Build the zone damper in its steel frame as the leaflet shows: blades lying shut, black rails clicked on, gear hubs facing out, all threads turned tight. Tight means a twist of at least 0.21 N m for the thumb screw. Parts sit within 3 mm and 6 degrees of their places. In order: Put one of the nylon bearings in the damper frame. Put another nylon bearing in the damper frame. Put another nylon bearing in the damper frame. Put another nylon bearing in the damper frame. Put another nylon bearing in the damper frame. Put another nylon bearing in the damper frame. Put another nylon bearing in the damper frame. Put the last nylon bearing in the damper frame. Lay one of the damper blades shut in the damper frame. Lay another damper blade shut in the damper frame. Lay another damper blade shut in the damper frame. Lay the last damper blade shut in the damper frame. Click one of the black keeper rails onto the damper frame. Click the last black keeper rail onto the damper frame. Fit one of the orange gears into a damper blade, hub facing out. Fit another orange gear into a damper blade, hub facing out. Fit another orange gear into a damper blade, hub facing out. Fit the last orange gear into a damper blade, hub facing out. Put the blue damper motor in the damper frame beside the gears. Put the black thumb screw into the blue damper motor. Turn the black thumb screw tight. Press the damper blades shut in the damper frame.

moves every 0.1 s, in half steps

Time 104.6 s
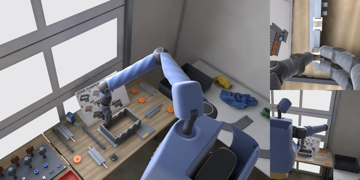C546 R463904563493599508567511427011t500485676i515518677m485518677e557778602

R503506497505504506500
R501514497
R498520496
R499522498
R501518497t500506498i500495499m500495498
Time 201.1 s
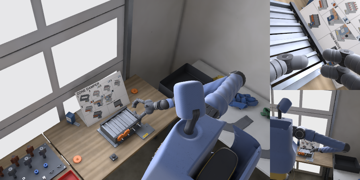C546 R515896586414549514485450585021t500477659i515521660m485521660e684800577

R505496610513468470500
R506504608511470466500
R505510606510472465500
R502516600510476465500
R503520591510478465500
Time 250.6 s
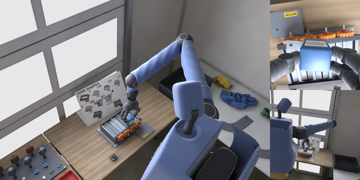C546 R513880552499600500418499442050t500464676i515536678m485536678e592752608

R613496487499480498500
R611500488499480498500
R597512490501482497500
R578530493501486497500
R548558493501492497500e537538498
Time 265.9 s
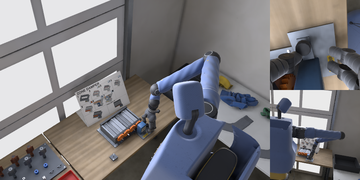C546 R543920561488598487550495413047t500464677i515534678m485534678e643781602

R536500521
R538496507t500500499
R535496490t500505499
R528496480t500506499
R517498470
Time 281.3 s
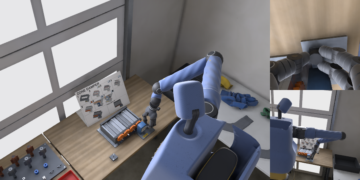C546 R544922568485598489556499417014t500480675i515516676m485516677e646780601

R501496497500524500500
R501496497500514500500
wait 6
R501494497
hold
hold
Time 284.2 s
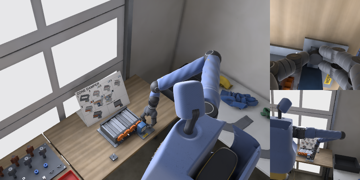C546 R544922568489598484580499440016t500479676i515516677m485518677e643779602

Rt500520492i500485494m500484494
R500496496500502500500i500485494
R500496496500516500500
R503496497502530499500
R503496497502536499500t500522490i500483493m500482493
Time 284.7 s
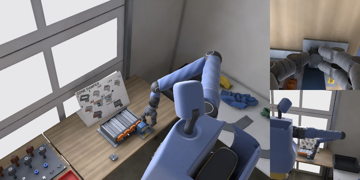C546 R544922568488598487571499430015t500479676i515515677m485517677e644780602

R503496497500538500500t500525488i500482492m500480492
R501496497500538500500t500528486i500480491m500478490e514498496
R500496496501536502500i500481492
R500496496501532502500i500482492
R501496497500526500500
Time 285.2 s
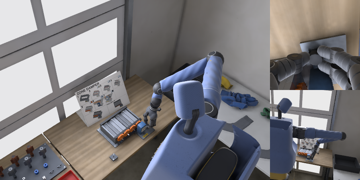C546 R545922568484598491547499412013t500480676i515514677m485517677e647780601

R499496498500516500500
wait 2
Rt500521491i500486494m500483493
Rt500507497i500495498m500494498
Rt500499500i500501500m500501500
Rt500498500i500502500m500502500
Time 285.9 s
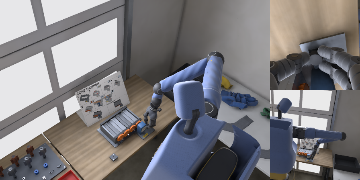C546 R545922568484598491544499410016t500479676i515515677m485519678e648780601

R498496496t500497500i500503500m500502500
hold
Ri500502500
Rt500501500
Ri500501500
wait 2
R501496497t500492500i500513500m500509500
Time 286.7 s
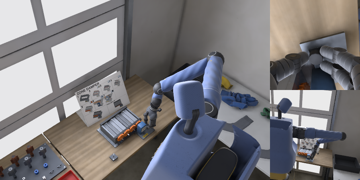C546 R544922568484598492543499410021t500477676i515519677m485521678e648780601

R501492497t500483500i500525500m500518500
R501488497t500476501i500530501m500525501
R502480499t500480501i500521501m500520501
R503466501i500510500m500512500
R505452502
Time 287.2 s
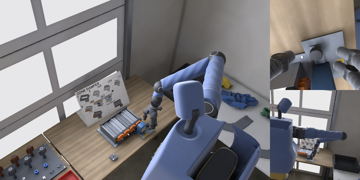C546 R545918569483598492543500410075t500451677i515549678m485547679e650779600

R506440504
R506434504
R499432503499504498500e523476494
R487438500498508496500e503476503
R459448492497522495500
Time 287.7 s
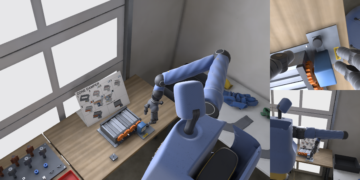C546 R544901570484598492539499408078t500450677i515550678m485549678e655773598

R433460485497534493500
R410472478495546489500
R396480475497552488500e360490540
R390488472497556488500
R392496471499556487500
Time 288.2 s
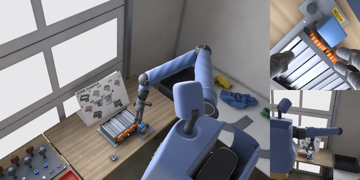C546 R520896565490599494495494400078t500450677i515550678m485549678e625771607

R394504472499556489500
R394514472500556491500
R397520473500554491500e360518498
R395522474500554491500e362518491
R400524474503552492500e372518486
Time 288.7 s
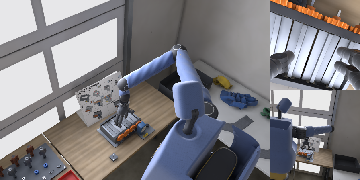C546 R493901559498600497448497415078t500449677i515550678m485549678e586774608

R412524477504546494500
R434524482503536497500
R457522489502524499500
R483522492502510499500
R496520495
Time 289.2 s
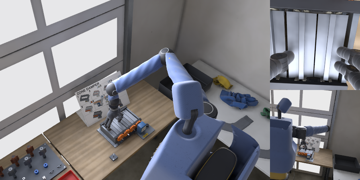C546 R480908556501600499429500429078t500449677i515550678m485549678e567780604

R499518498
R501514497501500502500
hold
hold
Rt500503500i500497501m500497501
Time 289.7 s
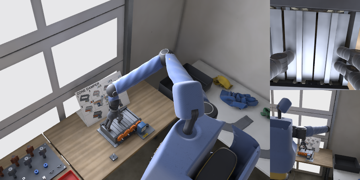C546 R480910556500600500429500429077t500449677i515550678m485549678e566782604

Rt500505500i500495501m500495501
Rm500495500
Rt500505500i500495500m500495500
Ri500495500
Ri500497500m500499500
Rt500506499i500495500m500497500
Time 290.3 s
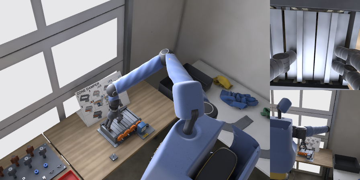C546 R480910556500600499429500429069t500454677i515546678m485544678e567782604

hold
Rt500506499m500496499
Ri500496500m500496500
Ri500496500
Rt500506500i500496500
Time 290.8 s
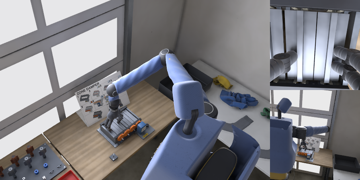C546 R480910556500600499429499429065t500456676i515544678m485543678e567782604

Rt500501500i500498500m500499500
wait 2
R501502497t500493500i500506500m500507500
R501500497t500492500i500507500m500509500
R503496497t500492500i500508500m500509500
R502494495t500497500i500507500m500507500
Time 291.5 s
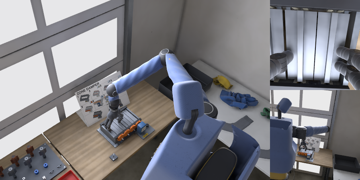C546 R480910556500600499429500429081t500447676i515550678m485551678e567782604

R500488496t500501500i500503500m500502500
R501482497i500499500m500499500
R508476503m500498500
R517474512
R530478528m500498500e543482511
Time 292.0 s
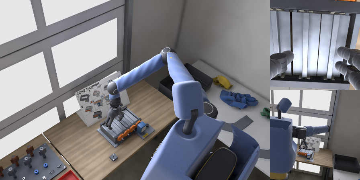C546 R482905558500600500429500429079t500449676i515550678m485551678e569779605

R546486543e559486513
R557494553e575492514
R562498557e578494512
R561500556e575494509
R554502550
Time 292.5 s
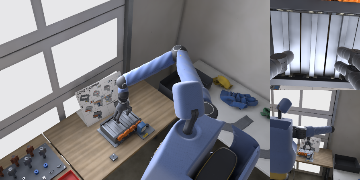C546 R497905572500600499429500429079t500449676i515550678m485550678e587776608

R539506537
R523512520
R510518508
R503520501
R501518497
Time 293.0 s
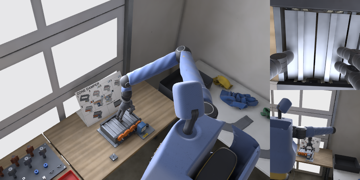C546 R501909577500600499429500429079t500449676i515550678m485550678e594778609

R500512496
hold
R503504497
hold
Rm500501501
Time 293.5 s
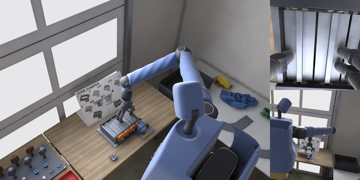C546 R501910577500600499429499429078t500449676i515550678m485549678e594779609

Rt500504500i500496501m500497501
Rt500505500i500495500m500495500
Ri500495500m500495500
Rt500505500i500495500m500495500
Ri500495500m500495500
Rt500503500i500498500m500498500
Rt500506500i500495500m500495500
Rt500510499i500492500m500492500
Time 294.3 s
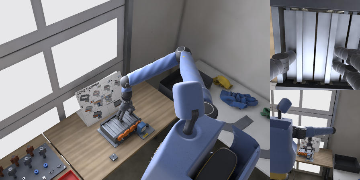C546 R501910577500600499429499429070t500453676i515546678m485545678e594779609

R501504497t500511499
Rt500506499i500495500m500495500
Rt500500501i500500501m500500501
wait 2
R501502497t500493500i500507500m500507500
R501500497t500492500i500509500m500509500
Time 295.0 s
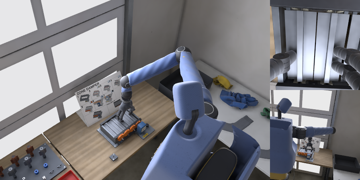C546 R501910577500600499429500429071t500452677i515545678m485545678e594779609

R501498497t500492499i500509500m500509500
R500494496i500507500m500507500
R502486495t500498500m500505500
R503478497500498500500i500501500m500501500
R509470496500488500500t500501500i500497500m500497500
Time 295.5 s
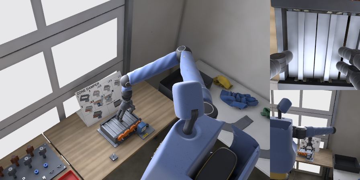C546 R502907577500600499430499428084t500447677i515553678m485553678e595778609

R519464493500476500500t500502500e516474501
R531462490500456500500e529472502
R543464489500440500500e542478500
R551468487500430500500t500501500e548478500
R554468488500428500500
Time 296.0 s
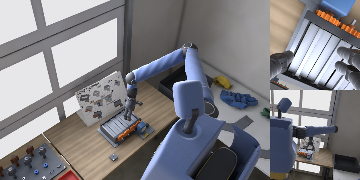C546 R512899575500600499471499404079t500449677i515550678m485550678e603771609

R553470486500426500500
R553468486501426497500
R553468486501426497500
R551470487499428498500e555484495
R551470487500428500500e558480493
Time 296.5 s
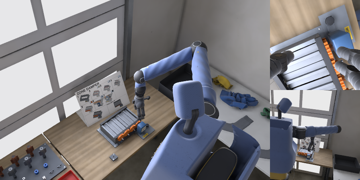C546 R526891572500600500537500407079t500449677i515550678m485550678e617766608

R551470485500430500500
R545472488499440498500
R533480491499456498500
R517488494500474500500
R505494496
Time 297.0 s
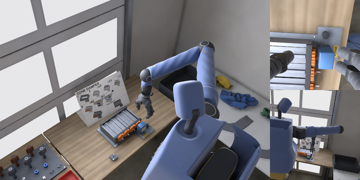C546 R534886571500600500571500430079t500449677i515550678m485550678e628764606

hold
hold
hold
hold
hold
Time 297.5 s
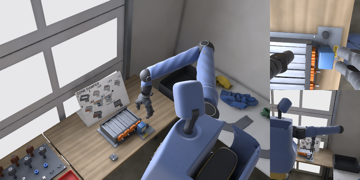C546 R534886571500600500571500430079t500449677i515550678m485550678e628764606

hold
hold
hold
hold
hold
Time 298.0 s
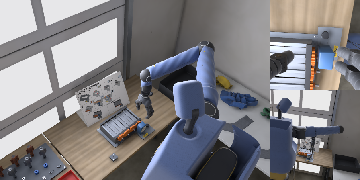C546 R534886571500600500571500429079t500449677i515550678m485550678e628764606

done
